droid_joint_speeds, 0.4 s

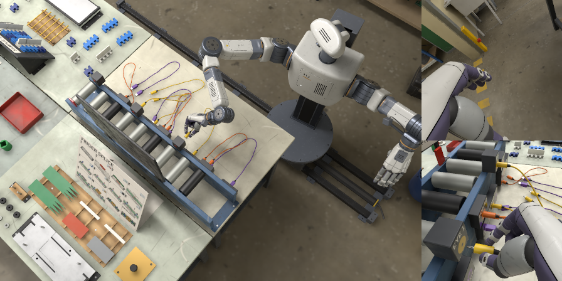R joints 115 50 -112 99 -122 102 -23, 626 -387 175, 58 -13 -81, -22 -98 0, 3, tips 15 34 125, 16 58 126, 7 45 63, -10 43 56, -22 42 51. L joints 129 66 -72 91 91 -110 26, 450 399 417, 0 0 -100, -100 0 0, 96, tips 15 12 123, 21 -106 124, 4 -106 125, -13 -107 122, -28 -104 102. Torso joints 574. Base. Camera 1171 133 1880, -31 -22 -93, -52 85 -3

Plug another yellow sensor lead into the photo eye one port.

[-0.02, -0.05, 0.00, -0.10, 0.01, 0.00, 0.00, 1.00, 0.000, 0.000, 0.000, 0.000, 0.000, 0.000, 0.000, 0.000, 0.000, 0.000, 0.000, 0.000, 0.000, 0.000, 0.000, 0.00, 0.00, 0.00, 0.00, 0.00, 0.00, 0.00, 0.00, 0.000, 0.000, 0.000, 0.000, 0.000, 0.000, 0.000, 0.000, 0.000, 0.000, 0.000, 0.000, 0.000, 0.000, 0.000, 0.000, 0.000, 0.000, 0.000]
